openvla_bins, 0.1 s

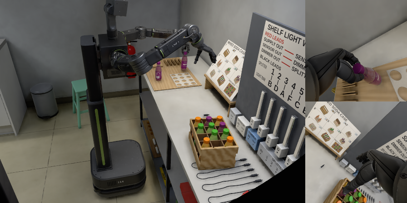R 278 -217 1407, 1 85 52, 97 -12 19, 81, tips 13 -10 103, 18 89 104, 3 90 105, -11 90 102, -24 88 86. L 284 -422 2262, 1 85 52, -85 28 -44, 24, tips 13 -18 104, 20 -55 106, 5 -54 106, -8 -33 52, -18 -33 46. Base. Camera 1806, -1 -85 -52

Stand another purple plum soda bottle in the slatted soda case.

128 128 128 128 128 128 255 128 128 128 128 128 128 128 128 128 128 128 128 128 128 128 127 117 114 128 131 130 29 128 127 128 128 129 127 128 129 128 128 128 127 128 128 127 128 128 128
